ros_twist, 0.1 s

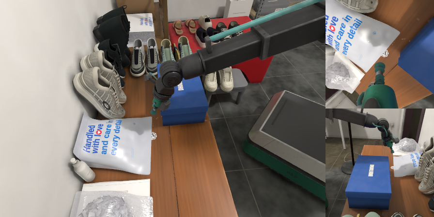R 585 630 557, 25 29 -92, 7 -96 -29, 40. Camera 238 917 1101, 46 -46 -76, -75 -66 -6

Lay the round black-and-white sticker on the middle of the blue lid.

twist: {linear: {x: -0.008, y: 0.049, z: -0.164}, angular: {x: -0.54, y: 0.44, z: 0.10}}
gripper: {position: 0.040}
